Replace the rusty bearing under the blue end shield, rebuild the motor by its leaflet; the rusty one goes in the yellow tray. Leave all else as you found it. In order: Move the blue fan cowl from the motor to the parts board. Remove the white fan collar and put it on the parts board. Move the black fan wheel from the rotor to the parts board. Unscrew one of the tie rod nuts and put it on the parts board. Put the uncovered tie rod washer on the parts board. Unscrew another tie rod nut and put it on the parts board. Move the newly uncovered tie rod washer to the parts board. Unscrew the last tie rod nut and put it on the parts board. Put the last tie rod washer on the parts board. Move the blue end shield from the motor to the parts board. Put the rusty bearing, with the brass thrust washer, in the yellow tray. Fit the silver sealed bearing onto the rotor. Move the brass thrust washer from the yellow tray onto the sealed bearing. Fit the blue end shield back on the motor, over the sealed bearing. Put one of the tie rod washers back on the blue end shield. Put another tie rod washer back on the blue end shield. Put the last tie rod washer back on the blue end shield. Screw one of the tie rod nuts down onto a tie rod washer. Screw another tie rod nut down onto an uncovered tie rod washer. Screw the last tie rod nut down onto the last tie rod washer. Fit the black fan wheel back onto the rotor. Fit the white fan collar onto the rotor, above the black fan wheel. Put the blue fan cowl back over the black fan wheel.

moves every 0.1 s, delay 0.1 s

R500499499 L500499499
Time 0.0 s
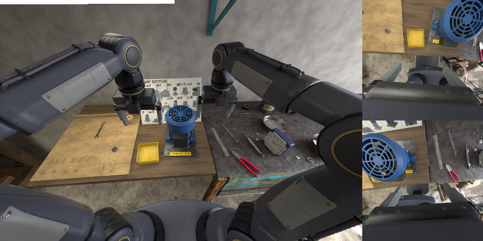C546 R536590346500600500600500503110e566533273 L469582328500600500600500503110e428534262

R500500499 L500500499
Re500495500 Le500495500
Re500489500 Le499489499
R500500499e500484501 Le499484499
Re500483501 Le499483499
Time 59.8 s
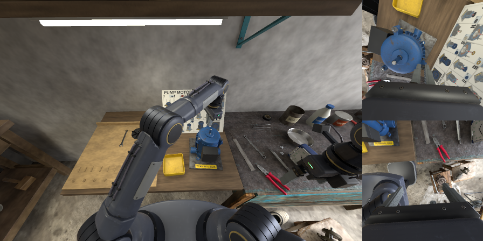C546 R596603286500600500600500504104e600562210 L540626367499600500468500595009e490562307

hold
hold
hold
L498500499500504499500
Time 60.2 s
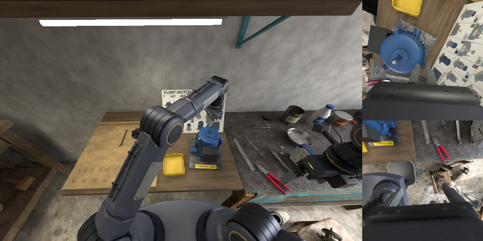C546 R596603286500600500600500504104e600562210 L540626367499600500468500595016e490562307

L498499499500522499500
L498499499500543500500
L499499499500554500500
L499500499500557500500
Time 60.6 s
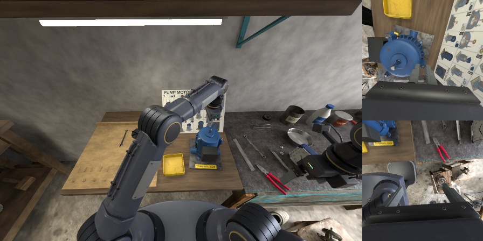C546 R596603286500600500600500504104e600562210 L540626367500600500509500600016e488562308

L499499499500555500500
L499499498500556500500
L499499499500557500500
L499499499500556500500
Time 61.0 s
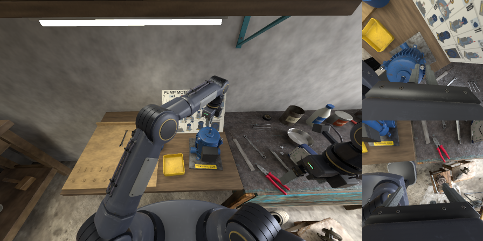C546 R596603286500600500600500504104e600562210 L540626367500600500577500563016e485563310

L499499499500557500500
L499499499500556500500
L499499498500555500500
L499499499500556500500
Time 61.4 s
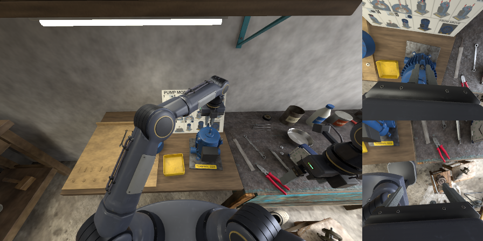C546 R596603286500600500600500504104e600562210 L540626367500600500599500487016e483564313

L499499499500556500500
L499500499500556500500
L499500498500557500500
L498499499500555500500e494507508
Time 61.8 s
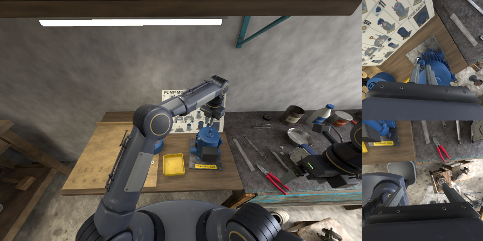C546 R596603286500600500600500504104e600562210 L540626367500600500560500420016e481565315

L499499499500556500500
L499499499500555500500
L500499498500555500500
L499499499500557500500
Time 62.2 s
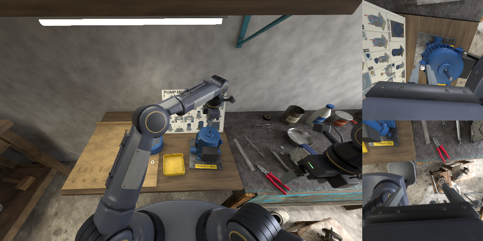C546 R596602286500600500600500504104e600562210 L540626367500600500484500401016e479567317

L498500499500556500500
L499500499500556499500
L499499499500556499500
L499499499500556500500
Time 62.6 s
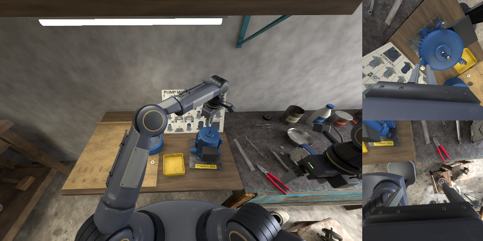C546 R596602286500600500600500504104e600562210 L540626367500600500423500436016e478568319

L499499499500555500500
L499499499500552500500
L499499499500535500500
hold
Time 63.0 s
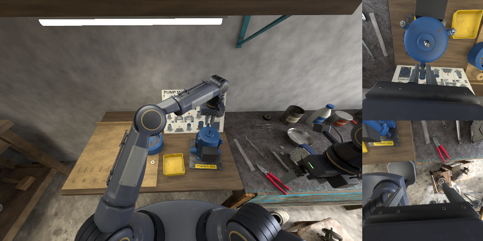C546 R596603286500600500600500504104e600562210 L540626367500600500401500516016e477571320

hold
L499499499501500500484
hold
hold
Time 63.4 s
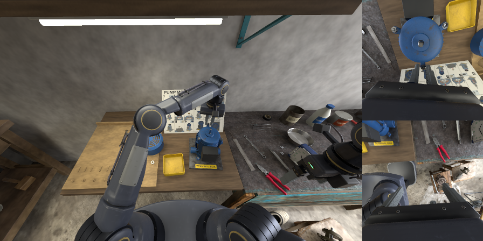C546 R596603286500600500600500504104e600562210 L540626367499600500402499521016e477570320

hold
hold
hold
hold
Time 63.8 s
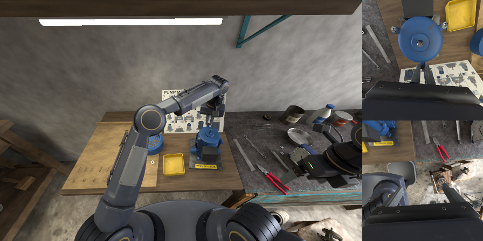C546 R596602286500600500600500504104e600562210 L540626367499600500402499521009e477570320

hold
L499499498500496499500
L499499498500477499500
L499499498500456500500
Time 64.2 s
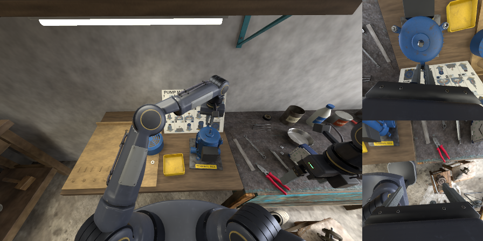C546 R596603286500600500600500504104e600562210 L540626367500600500400500509009e476570320

L500499498499444500500e504499498
L500499498500443500500
L500499498500442500500
L500499499500442500500
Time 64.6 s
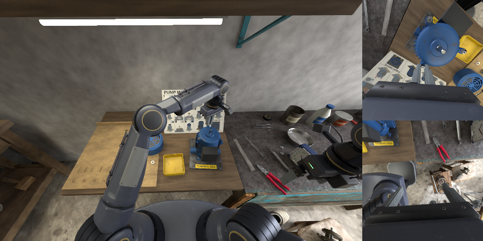C546 R596603286500600500600500504104e600562210 L540626367500600500426500433009e478568318

L500499499500442500500
L500499499500441500500
L500499499500442499500
L500499499500443499500
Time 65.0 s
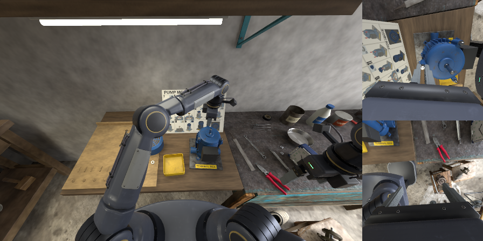C546 R596603286500600500600500504104e600562210 L540626367500600500500500400009e480567316

L500499499500442500500
L500499499500442500500
L500499499501442500500e503497496
L500499499501442500500
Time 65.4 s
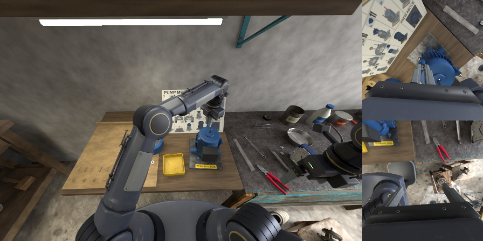C546 R596603286500600500600500504104e600562210 L540626367500600500574500433009e482565314

L500499499500441500500
L500499499500441499500
L500499499501442500500
L500499499501441500500
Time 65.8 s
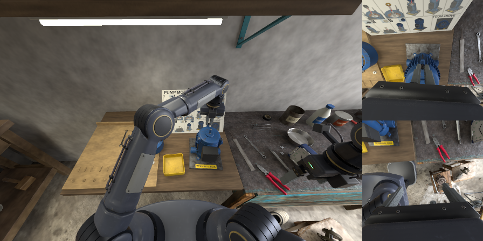C546 R596603286500600500600500504104e600562210 L540626367500600500600500509009e484564312

L500499499500441500500
L500499499500442499500
L499499499501442500500
L499499499501441500500
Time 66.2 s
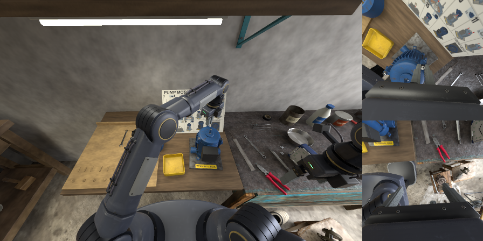C546 R596603286500600500600500504104e600562210 L540626367500600500560500580009e487562309

L499499499500441500500
L499499499500442500500
L499499499500442500500
L499499499501446500500
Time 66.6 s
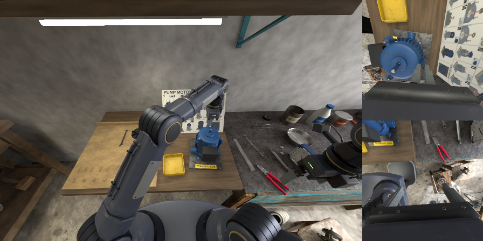C546 R596603286500600500600500504104e600562210 L540626367500600500491500600009e489562308

L499498499500465500500
L499497499500485500500
L499497499
hold
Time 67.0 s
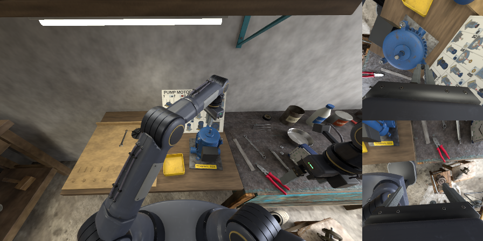C546 R596603286500600500600500504104e600562210 L540625367500600500451500587009e491562306

hold
hold
L498491498
L494483497500503500500
L480484491500511500500
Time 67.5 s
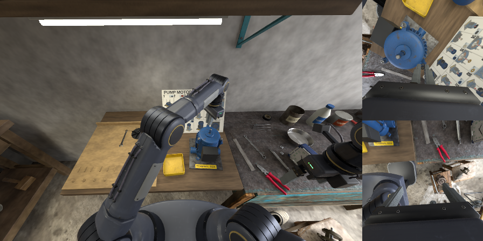C546 R596603286500600500600500504104e600562210 L539622367500600500452500588009e490561305

L463493483500520500500e465468487
L452498478500526500500
L450501477500528500500
L450506477500529500500
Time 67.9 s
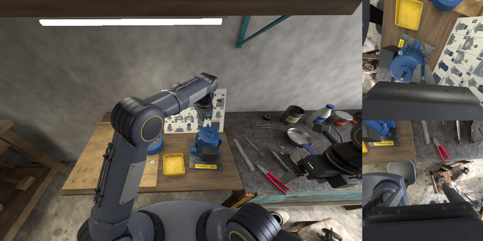C546 R596603286500600500600500504104e600562210 L525620360500600500479500598009e479550301

L451512478500530500500
L454518479499529500500
L456524480499529500500
L458528481500528500500
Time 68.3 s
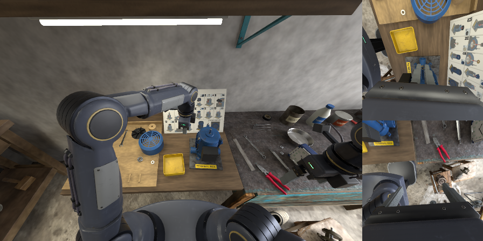C546 R596603286500600500600500504104e600562210 L503628351500600500526500597009e458540293

L459530481500528500500
L458531481500528500500
L460531482500528500500
L459531482500528500500
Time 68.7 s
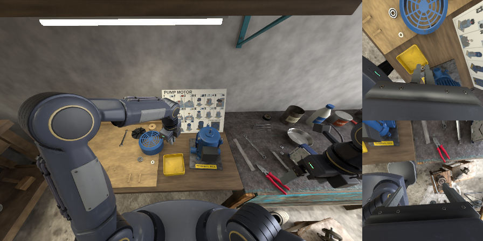C546 R596603286500600500600500504104e600562210 L487641343500600500562500579009e447539291

L459531482500529500500
L459531482500528500500
L460531482500528501500
L460531482500528501500
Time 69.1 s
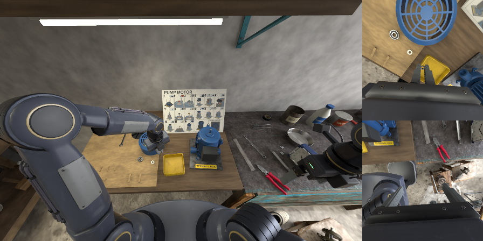C546 R596603286500600500600500504104e600562210 L470654336500600500588500547009e438540291

L460531482500528500500
L462529483500526500500
L466527485500523500500
L477524489500516500500
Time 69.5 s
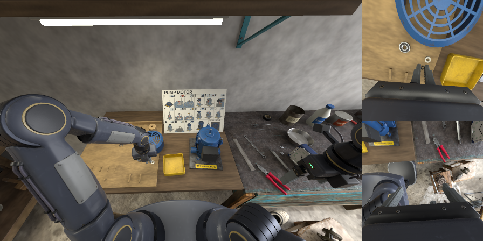C546 R596603286500600500600500504104e600562210 L455667329500600500599500512009e430543293

L487521493500509500500
L495515497
L498509499
L500504500
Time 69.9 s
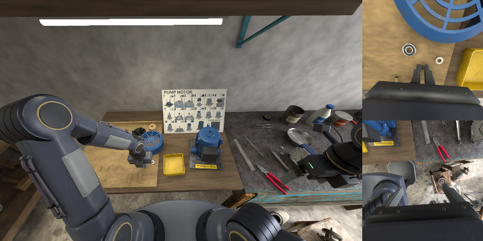C546 R596603286500600500600500504104e600562210 L451674327500600500600500504009e430546298

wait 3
L500500500500500500512
hold
hold
L499500499
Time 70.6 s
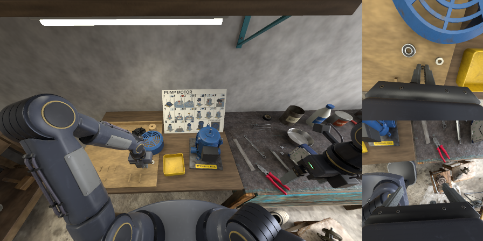C546 R596603286500600500600500504104e600562210 L451674328500600500600500504009e430546298

hold
hold
L500494499
L501484500500501500500
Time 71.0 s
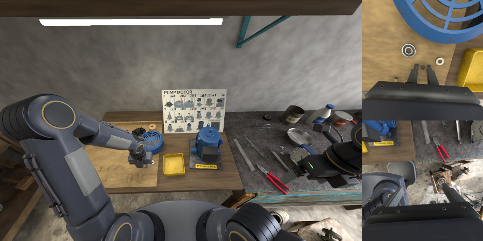C546 R596603286500600500600500504104e600562210 L451673327500600500600500504021e430546297

L509475504500506500500
L523470510501514500500
L535469514500520500500e502496494
L539468517500522500500
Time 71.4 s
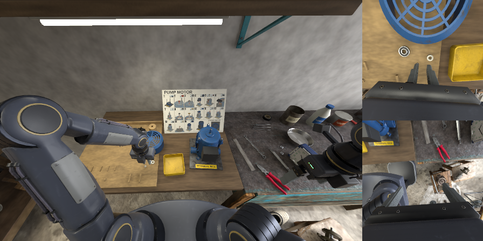C546 R596603286500600500600500504104e600562210 L460662331500600500599500487021e430543292

L540468517500523500500
L540468517500523500500
L541468517500523500500
L539468517500523499500
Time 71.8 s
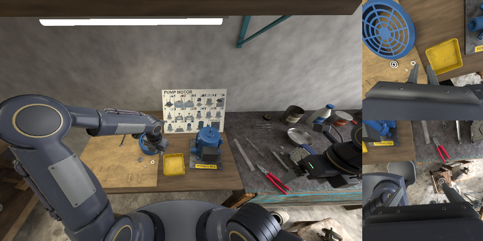C546 R596602286500600500600500504104e600562210 L476648339499600500589501455021e433543294

L539468516500523499500
L539467517500523500500
L540468517500523500500
L540468517500522500500
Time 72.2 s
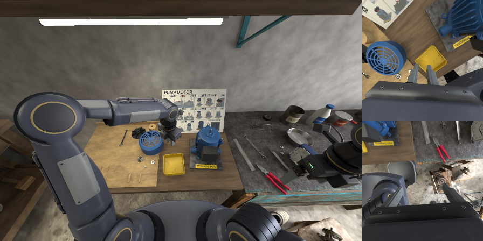C546 R596602286500600500600500504104e600562210 L493635346500600500570500428021e439545299

L540469517500523500500
L540472517500523500500
L542476518500523499500
L545481520501523499500
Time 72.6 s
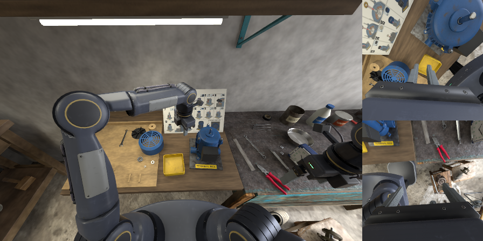C546 R596602286500600500600500504104e600562210 L510623354500600499542499409021e450549307

L547487520501524500500
L548494520500524500500
L547498520500522500500
L545501520501521499500
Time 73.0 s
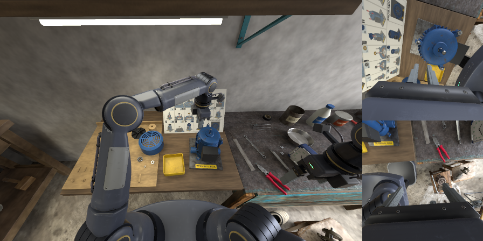C546 R596603286500600500600500504104e600562210 L530620362500600499510499400021e468560315

L535508515501516499500
L517518507501508500500
L503521502
L498514500501500499500
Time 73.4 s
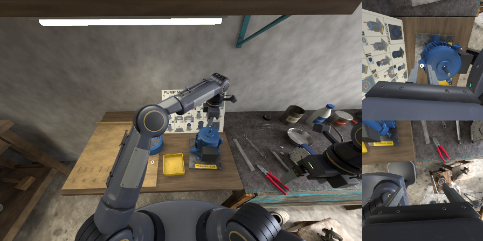C546 R596603286500600500600500504104e600562210 L540626367499600499495499400021e478568318

L498507499501500499479
hold
hold
hold
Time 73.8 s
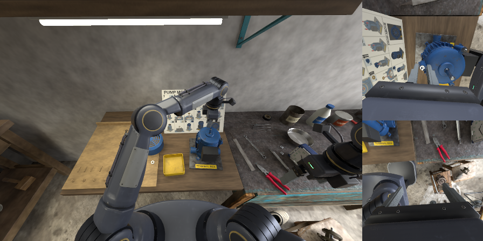C546 R596603286500600500600500504104e600562210 L540627367500600501495501400012e477568318

hold
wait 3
L499497499
L499493499
L499486499
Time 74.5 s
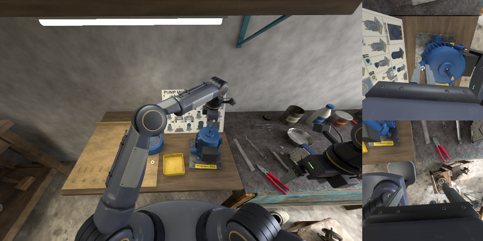C546 R596603286500600500600500504104e600562210 L540627367500600500495500400011e478568318

L496482498500499500500
L484483496500493500500
L469487494500487500500e469482497
L453492492500481500500
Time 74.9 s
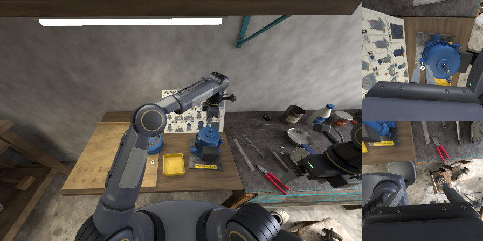C546 R596603286500600500600500504104e600562210 L536621366500600500501500400011e472563317

L445498490499478500500
L441503488499476500500
L444507489499477500500
L444511489500476500500
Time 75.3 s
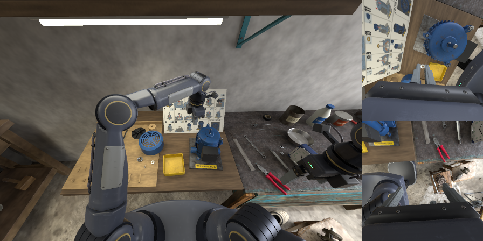C546 R596603286500600500600500504104e600562210 L514621362500600500532500405010e452553311

L445515489500476500500
L445518489500476500500
L447520490500477500500
L447522490500476500500
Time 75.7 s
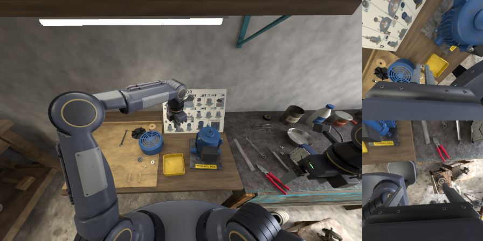C546 R596603286500600500600500504104e600562210 L492628358500600500562500422010e438547302

L447522490500476500500
L446522490499476500500
L446521490499477500500
L447522490500477501500
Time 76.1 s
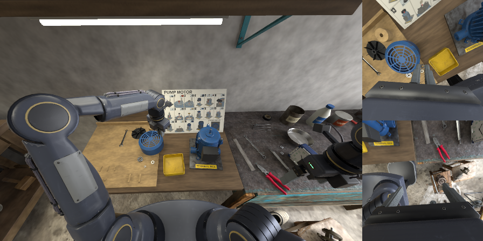C546 R596602286500600500600500504104e600562210 L470637354501600500585499447010e429545295

L447522490500476501500
L447522490500476500500
L450520491500478500500e483501490
L469513493500486500500
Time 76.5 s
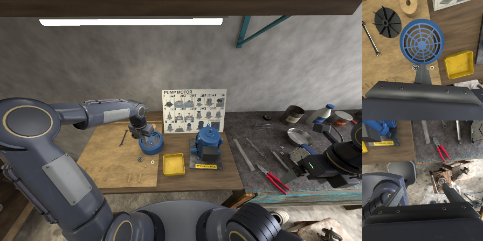C546 R596602286500600500600500504104e600562210 L448647350500600500598500479000e423544290

L489505497
R500500499
L500499499500500500521
L503494499500498500500
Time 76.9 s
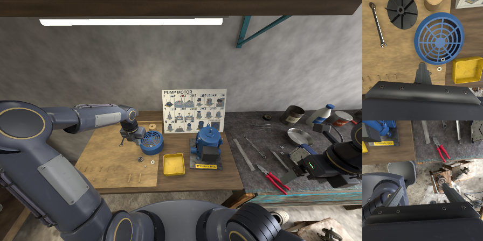C546 R596603286500600500600500504104e600562210 L443649349500600500599500487000e422544290

L507489500500495501500
R500499499 L519491502500486501500
L531498504500478500500
L535504504500476500500
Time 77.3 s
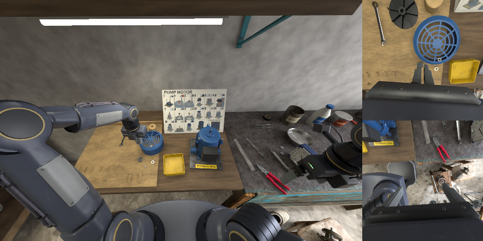C546 R596602286500600500600500504104e601562210 L448646350500600500600500501020e426544291

L530507504500479500500
L519509502501486500500
L509511500501493500500
L501507499
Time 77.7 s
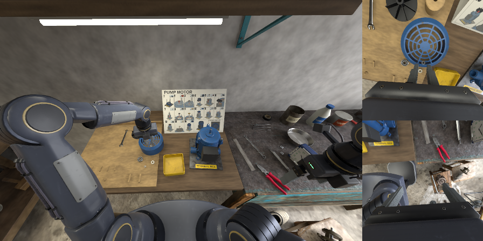C546 R596602286500600500600500504104e600562210 L459650352499600500596500526021e431545296

L500503499
hold
hold
L499505499
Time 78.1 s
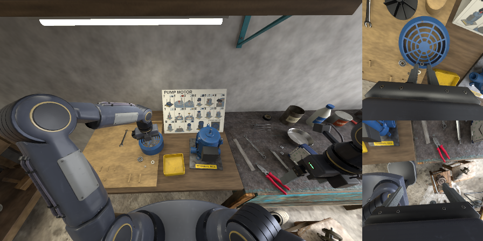C546 R596602286500600500600500504104e600562210 L459651352500600500596500527021e431545296

L498511499
L498513499
L499511500500500499500
L499508500
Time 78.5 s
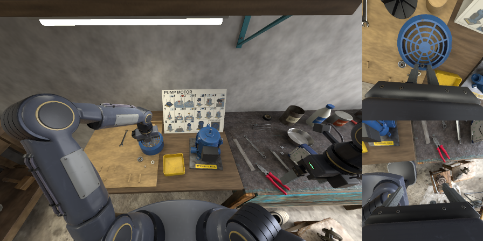C546 R596602286500600500600500504104e600562210 L459655352500600500596500527021e431546299

L499506499
hold
L499501499500500500495
hold
